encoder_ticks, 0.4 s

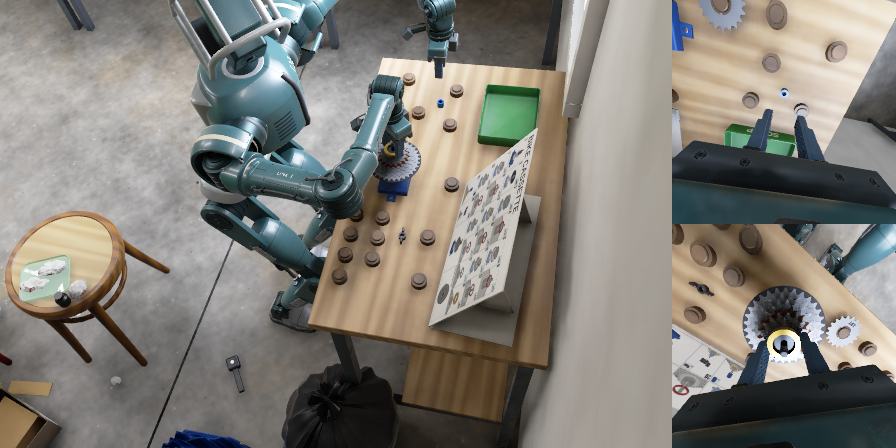R joints 103 16 -92 105 -78 89 -143, 376 1 141, 0 0 -100, -77 63 0, 43. L joints 109 59 -101 106 -79 92 -132, 442 279 149, 1 0 -100, -3 100 0, 32. Torso joints 330. Base. Camera 691 -1012 1462, -25 48 -84, 95 27 -13
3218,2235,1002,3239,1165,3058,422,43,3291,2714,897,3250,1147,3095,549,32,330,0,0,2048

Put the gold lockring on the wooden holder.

3220,2235,1006,3238,1168,3061,408,33,3291,2714,897,3250,1147,3095,549,32,330,0,0,2048
